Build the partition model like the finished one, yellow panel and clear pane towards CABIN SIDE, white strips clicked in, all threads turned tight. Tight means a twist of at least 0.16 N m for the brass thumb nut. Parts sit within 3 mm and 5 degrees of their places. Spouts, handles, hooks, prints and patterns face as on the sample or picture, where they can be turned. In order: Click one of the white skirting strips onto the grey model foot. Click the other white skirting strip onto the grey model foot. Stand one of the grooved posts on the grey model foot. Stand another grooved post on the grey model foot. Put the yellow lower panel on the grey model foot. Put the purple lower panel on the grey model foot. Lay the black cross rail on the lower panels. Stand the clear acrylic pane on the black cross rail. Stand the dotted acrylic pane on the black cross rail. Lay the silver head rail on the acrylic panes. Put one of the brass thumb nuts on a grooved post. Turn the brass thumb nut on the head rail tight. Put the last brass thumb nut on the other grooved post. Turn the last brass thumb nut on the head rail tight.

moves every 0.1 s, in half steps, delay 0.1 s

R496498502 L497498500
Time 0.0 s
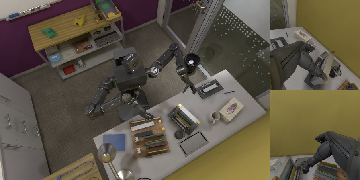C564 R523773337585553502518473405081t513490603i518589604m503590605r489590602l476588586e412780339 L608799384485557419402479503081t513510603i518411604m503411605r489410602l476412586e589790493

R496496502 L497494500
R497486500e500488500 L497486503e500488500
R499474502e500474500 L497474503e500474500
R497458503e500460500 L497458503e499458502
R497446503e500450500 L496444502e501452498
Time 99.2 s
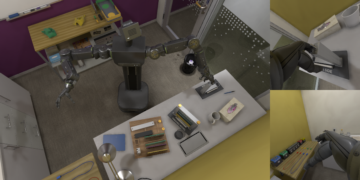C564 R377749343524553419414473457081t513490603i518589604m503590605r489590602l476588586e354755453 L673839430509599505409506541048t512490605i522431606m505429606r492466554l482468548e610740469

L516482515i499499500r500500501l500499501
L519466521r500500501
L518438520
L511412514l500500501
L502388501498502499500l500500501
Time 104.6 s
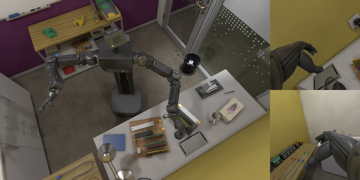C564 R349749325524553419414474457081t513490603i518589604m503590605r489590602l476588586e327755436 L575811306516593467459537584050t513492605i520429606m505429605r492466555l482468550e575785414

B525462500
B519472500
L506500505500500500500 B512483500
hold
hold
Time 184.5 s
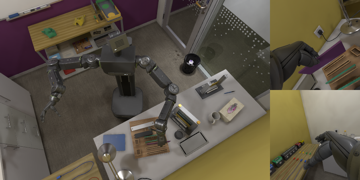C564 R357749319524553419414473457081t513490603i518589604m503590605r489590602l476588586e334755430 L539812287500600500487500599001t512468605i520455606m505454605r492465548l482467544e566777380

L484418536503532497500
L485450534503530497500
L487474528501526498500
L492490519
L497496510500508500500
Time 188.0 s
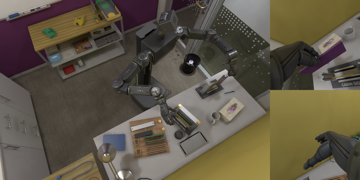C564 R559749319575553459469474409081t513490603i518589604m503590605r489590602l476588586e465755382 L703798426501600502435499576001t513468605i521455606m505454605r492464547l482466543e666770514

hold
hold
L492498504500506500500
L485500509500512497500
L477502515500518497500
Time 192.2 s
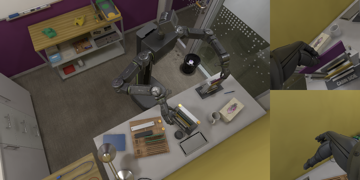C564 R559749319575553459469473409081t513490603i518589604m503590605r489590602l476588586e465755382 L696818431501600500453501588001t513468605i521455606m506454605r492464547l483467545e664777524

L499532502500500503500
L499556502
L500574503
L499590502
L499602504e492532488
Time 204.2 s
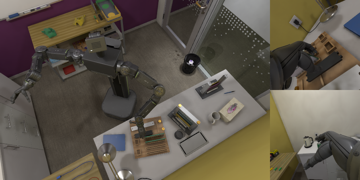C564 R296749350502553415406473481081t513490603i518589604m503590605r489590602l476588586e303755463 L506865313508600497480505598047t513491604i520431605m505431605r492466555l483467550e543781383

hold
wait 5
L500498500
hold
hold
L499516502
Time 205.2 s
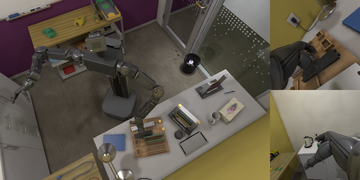C564 R296749350502553415406473481081t513490603i518589604m503590605r489590602l476588586e303755463 L506870313508600496480505598047t513491604i520431605m505431605r492466555l483467550e541784382

L499536504
L499548504
L499546504499498502500
L500530503
hold
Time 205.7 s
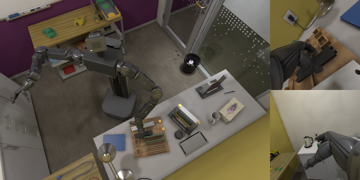C564 R296749350502553415406473481081t513490603i518589604m503590605r489590602l476588586e303755463 L505877313508600496480505598047t513491604i520431605m505431605r492466555l483467550e539788382

L502504501500500500500
L499500502
hold
hold
Lt500494500i500505500m500505500
hold
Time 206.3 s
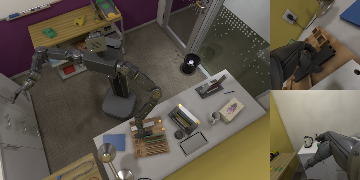C564 R296749350502553415406473481081t513490603i518589604m503590605r489590602l476588586e303755463 L505878313508600496480505598047t513491604i520431605m505431605r492466555l483467550e538789381

Lt500494500i500505500m500505500
Lt500496500i500505500m500505500
Lt500501500
Lt500494499i500502500m500502499
Lt501482496i499505499m500506498r500500498l500500498
Lt503471492i499510498m499510497
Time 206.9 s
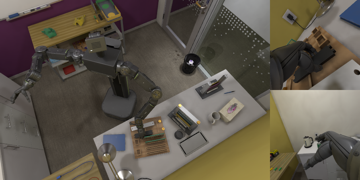C564 R296749350502553415406473481081t513490603i518589604m503590605r489590602l476588586e303755463 L505878313508600496480505598037t512487604i520438605m505438605r492466555l483467550e538789381

Lt503472492i499513497m499512496r500500497l500500498
Lt502472492i499515497m499514496l500500498
Lr500500498
Lr499500498l500500498
Lr499500498
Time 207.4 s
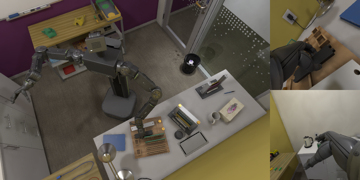C564 R296749350502553415406473481081t513490603i518589604m503590605r489590602l476588586e303755463 L505878313508600496480505598034t513484604i520437605m505437605r492466552l482467547e538789381

hold
L502496501t503472491r500499498l501499498
L502484501
L502470501
L500454503r500499498l500499499
L500440503
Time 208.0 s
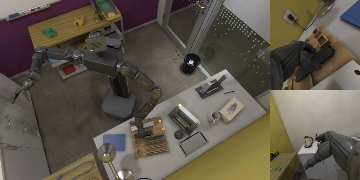C564 R296749350502553415406473481081t513490603i518589604m503590605r489590602l476588586e303755463 L505876313508600496480505598034t512484604i520437605m505437605r492466549l483466544e539788382

L500416503
L502394501
L502376501
L500366503
L500360503
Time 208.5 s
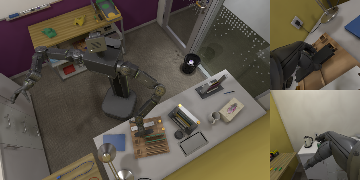C564 R296749350502553415406473481081t513490603i518589604m503590605r489590602l476588586e303755463 L506859313508600496479506598034t512484604i520437605m505437605r492465547l482465543e544777384

L500358503
L502358501
L503360500500504500500
L512362492500510500500
L522366482502518501500
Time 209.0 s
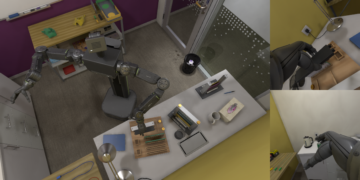C564 R296749350502553415406473481081t513490603i518589604m503590605r489590602l476588586e303755463 L506830313508600496480506598034t513484604i520437605m505437605r492465547l482465543e549763389

L538384469502528501500
L550406458500536503500
L556434450500542503500
L558456452499542504500
L550474458499536502500
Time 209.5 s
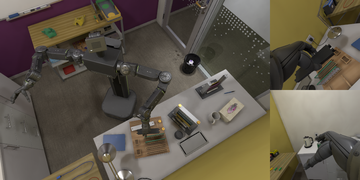C564 R296749350502553415406473481081t513490603i518589604m503590605r489590602l476588586e303755463 L512809307506600496497504600034t513484604i520437605m505437605r492465547l482465543e552754394

L539486468499528502500
L522494482497518500500
hold
L504498501
hold
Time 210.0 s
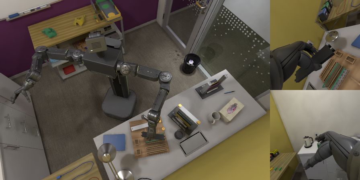C564 R296749350502553415406473481081t513490603i518589604m503590605r489590602l476588586e303755463 L521804300503600494519505598034t513484604i520437605m505437605r492465547l482465543e552754394

hold
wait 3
L499500504
hold
hold
hold
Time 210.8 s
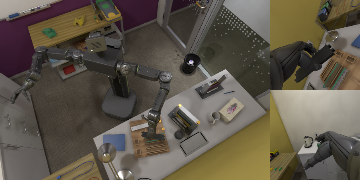C564 R296749350502553415406473481081t513490603i518589604m503590605r489590602l476588586e303755463 L521805300503600494519505598034t513484604i520437605m505437605r492465547l482465543e552754395

hold
B499504506
B497511516
B495520528
B494528539
L512502502502500501500 B492535549
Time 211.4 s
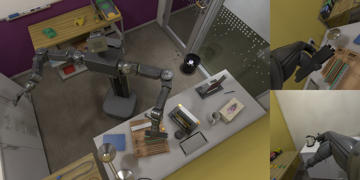C564 R304749344507553415406474477081t513490603i518589604m503590605r489590602l476588586e307755457 L530804304504600494515505599034t513484604i520437605m505437605r492465547l482465543e559754400

B489541558
B487547565
B486551571
Li498515496m500514495r500499499 B485553576
B485555579
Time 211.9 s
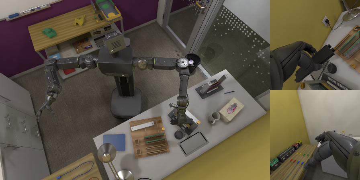C564 R356749318525553419414474457081t513490603i518589604m503590605r489590602l476588586e333755429 L585804329505600496493504600034t513484604i520437605m505437605r492465547l482465543e591754428

B485555579
B485555578
B485553575
B486550571
B487546565
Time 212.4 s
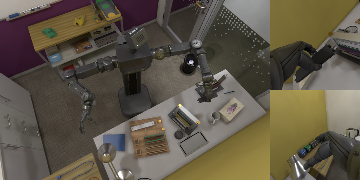C564 R423749302545553428428473435081t513490603i518589604m503590605r489590602l476588586e375755401 L641805373505600497467504594034t512484604i520438605m505438605r492464547l482465543e622754475

L494496501 B489540557
B491534548
B493527538
B496519527
B498511516
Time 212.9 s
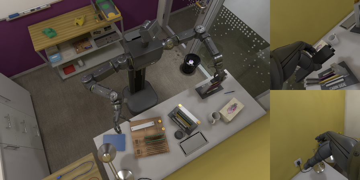C564 R481748305560553440445473421081t513490603i518589604m503590605r489590602l476588586e408755391 L678805423506600498446505584034t512484604i520438605m505438605r492464547l482465543e635754512

hold
hold
hold
hold
hold
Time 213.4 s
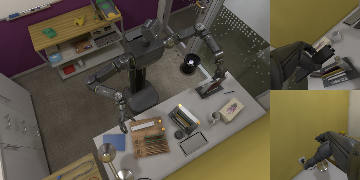C564 R487749305562553442447474419081t513490603i518589604m503590605r489590602l476588586e412755389 L681804429506600499444505583034t512484604i520438605m505438605r492464547l482465543e636754517

L510500503501506498500
L519504502501512498500
L530520501503520497500
L536540501503524497500
L533562501503522497500
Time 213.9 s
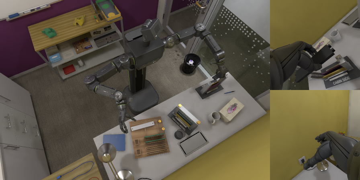C564 R488749305562553442447473419081t513490603i518589604m503590605r489590602l476588586e412755389 L684806429507600499449504586034t512484604i520438605m505438605r492464547l482465543e637755516

L524576502503516497500
L513572503503510497500
L503560503
L500534503
hold
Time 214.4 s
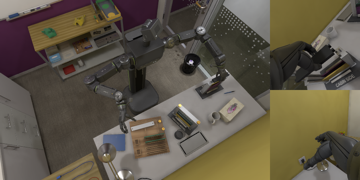C564 R488749305562553442447473419081t513490603i518589604m503590605r489590602l476588586e412755389 L689820429508600500459503591034t512484604i520438605m505438605r492464547l482465543e638761512

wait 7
Ll501502502
hold
Ll501502502
hold
Ll501501501
L497498500
hold
hold
hold
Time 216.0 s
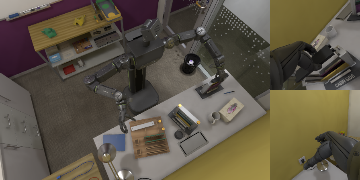C564 R488749305562553442447473419081t513490603i518589604m503590605r489590602l476588586e412755389 L689822429508600500459503591034t512484604i520438605m505438605r492464547l483468546e639762512

L499510504
L496522507
L496532507499498502500
L496532507
L498526506
L497518503
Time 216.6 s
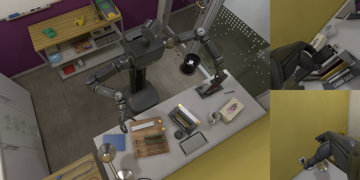C564 R488749305562553442447473419081t513490603i518589604m503590605r489590602l476588586e412755389 L689826430508600500458503591034t512484604i520438605m505438605r492464547l483468546e639763512

L496510502
L493506499
L494502501499500502500
L496502502499500504500
L499506502
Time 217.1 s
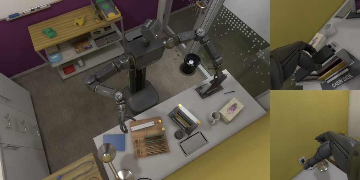C564 R488749305562553442447473419081t513490603i518589604m503590605r489590602l476588586e412755389 L688829430507600500458503591034t512484604i520438605m505438605r492464547l483468546e639763511

L499508502497500503500
L499508502499500502500
hold
hold
hold
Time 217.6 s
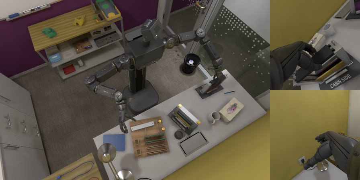C564 R488749305562553442447473419081t513490603i518589604m503590605r489590602l476588586e412755389 L688831430505600499458503591034t512484604i520438605m505438605r492464547l483468546e639764511

L499514502
L500534503
L500558503
L500576503
L499592502
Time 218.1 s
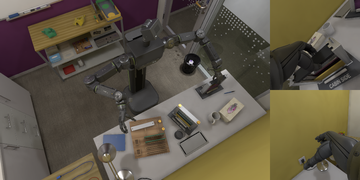C564 R488749305562553442447473419081t513490603i518589604m503590605r489590602l476588586e412755389 L688836430505600499458503591034t512484604i520438605m505438605r492464547l483468546e639766510

L499596502
L497584503
L497564503
L497544503
L497530500
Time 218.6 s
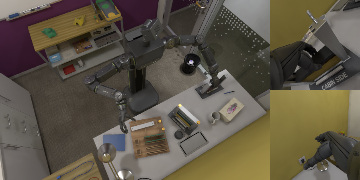C564 R488749305562553442447473419081t513490603i518589604m503590605r489590602l476588586e412755389 L688854430505600499458503591034t512484604i520438605m505438605r492464547l483468546e639776505

hold
L499506502
hold
hold
hold
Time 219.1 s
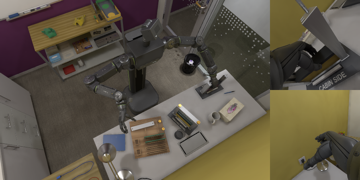C564 R488749305562553442447473419081t513490603i518589604m503590605r489590602l476588586e412755389 L688858430505600499458503591034t513484604i520437605m505437605r492464547l483468546e638778503

Lt501485497i499508499m500507498l499500500
Lt499500500i500501500m500501500l500500501
Lt500501500i500499500m500499500l501500500
L499496502t500501500i500498500m500498500l501500500
Lt500501500i500498500m500498500
Lt500502500i500497500m500497500
Lt500508500i500492500m500492500r500501503l500500501
Lt500508500
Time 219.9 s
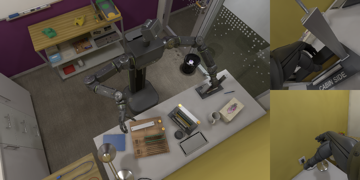C564 R488749305562553442447473419081t513490603i518589604m503590605r489590602l476588586e412755389 L688858430505600499458503591040t512487605i520434605m505434605r492464547l483468546e638778504

Lr500502506l500499503
Lt500502500r500501503
hold
L499496502r500500502l500500501
L499486502l500500501
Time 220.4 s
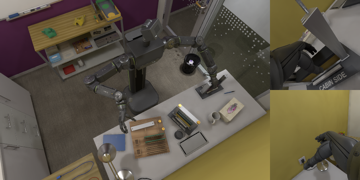C564 R488749305562553442447473419081t513490603i518589604m503590605r489590602l476588586e412755389 L688858430505600499458503591055t512494605i520427605m505427605r492466552l482467549e638778504

L499472502l500500501
L499450502r500500502
L499422502
L499394502
L497374500
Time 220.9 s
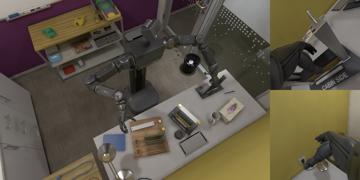C564 R488749305562553442447473419081t513490603i518589604m503590605r489590602l476588586e412755389 L689851430505600499458503591055t512494605i520427605m505427605r492466555l482467550e639774506

L497362500498500499500
L497358500498498499500
L496366492494494492500
L495384478485488483500
L491414467480484474500
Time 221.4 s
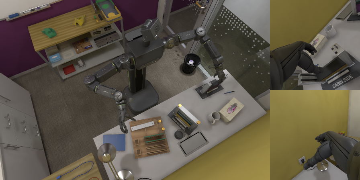C564 R488749305562553442447473419081t513490603i518589604m503590605r489590602l476588586e412755389 L688823429507600498457505590055t512494605i520427605m505427605r492466555l482467550e638761513

L489444460477482471500
L488468461477484471500
L490486468481486476500
L492494478485492483500
hold
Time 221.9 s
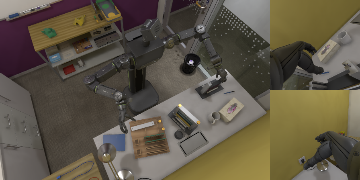C564 R488749305562553442447473419081t513490603i518589604m503590605r489590602l476588586e412755389 L688811422527595486450526582055t512494605i520427605m505427605r492466555l482467550e638758515

L498498496495498496500
hold
L499498502
hold
hold
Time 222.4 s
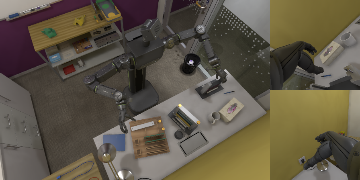C564 R488749305562553442447473419081t513490603i518589604m503590605r489590602l476588586e412755389 L687811420531594483449531580055t512494605i520427605m505427605r492466555l482467550e638758515

B500498494
B500495484
B499491472
B499487461
B499483451
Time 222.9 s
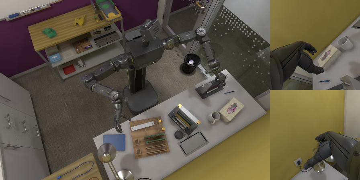C564 R476748306558553438442473423081t513490603i518589604m503590605r489590602l476588586e407755393 L682811409530594482454531583055t512494605i520427605m505427605r492466555l482467550e637758508

B499480442
B498478435
B497477429
B497475425
B497474422
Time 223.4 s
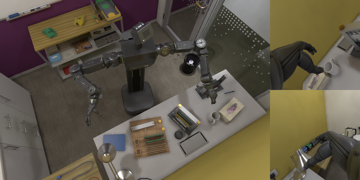C564 R426749315542553426426473438081t513490603i518589604m503590605r489590602l476588586e381755415 L650811367525594475475531592055t512494605i520427605m505427605r492466555l482467550e631758476

B497474420
B497474421
B498475424
B498477429
B498479435
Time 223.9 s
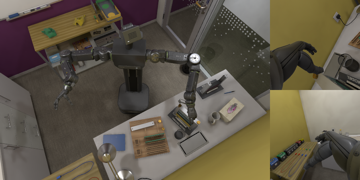C564 R369749343520553417411474462081t513490603i518589604m503590605r489590602l476588586e355755451 L599811328517594469502531595055t512494605i520427605m505427605r492466555l482467550e613758438

B498481442
B498484451
B499487461
B500490472
B500494483
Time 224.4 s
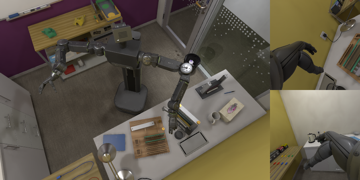C564 R339749369504553415406474479081t513490603i518589604m503590605r489590602l476588586e345755480 L562811311511594466520531593055t512494605i520427605m505427605r492466555l482467550e594758415

hold
hold
hold
hold
hold
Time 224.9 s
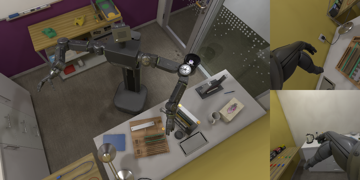C564 R337748372502553415405473481081t513490603i518589604m503590605r489590602l476588586e343755484 L558811310510594466521531593055t512494605i520427605m505427605r492466555l482467550e591758412

hold
L487498494502494504500t500497500i500504500m500504500
L473500486505486507500t500491500i500510500m500510500
L455506473507478511500t500489500i500512500m500512500
L439514464510470513500t500489500i500512500m500512500
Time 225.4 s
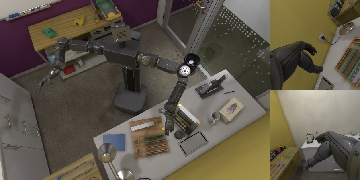C564 R336749372502553415405473481081t513490603i518589604m503590605r489590602l476588586e343755484 L556811308509594468517530594043t512489605i520434605m505434605r492466555l482467550e590760410

L429528457511466514500t500490500i500511500m500511500
L427542456510464516500t500490500i500505500m500505500
L434566461509468515500t500496500i500505500m500505500
L446584469508474512500t500498500i500501500m500501500
L462598480506482508500t501493498i500505499m500505499
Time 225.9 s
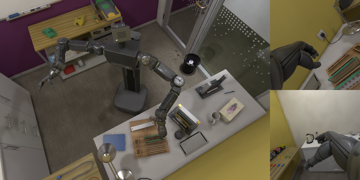C564 R336749371502553415405473481081t513490603i518589604m503590605r489590602l476588586e343755484 L542820299505597477491523597018t512476605i520446606m505446606r492466555l482467550e580776397

L478606489503488505500t500497500i500501500m500501500
L490610497t500499500
L496606502
L500592503
L500572503e480528496
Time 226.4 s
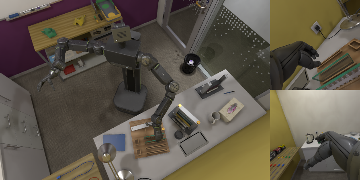C564 R336749372502553415405473481081t513490603i518589604m503590605r489590602l476588586e343755485 L538842297503598480484520597014t513474605i520448605m505448605r492466555l482467550e571788393

L500544503
L500520503
hold
hold
hold
hold
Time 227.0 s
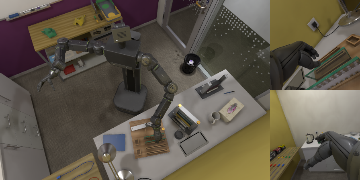C564 R336749372502553415405473481081t513490603i518589604m503590605r489590602l476588586e343756484 L538850297503598480484521597014t513474605i520448605m505448605r492466555l482467550e569792393

hold
L502498501
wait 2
L502512501
L502524501
L500536503500498500500
L500538503
L500534503
L500528503
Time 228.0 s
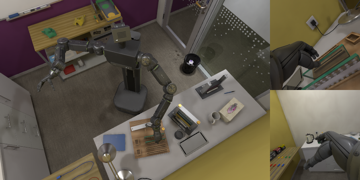C564 R336749372502553415405473481081t513490603i518589604m503590605r489590602l476588586e343756484 L538855297503598480483520596014t513474605i520448605m505448605r492466555l482467550e567794393

L500518503
hold
hold
hold
hold
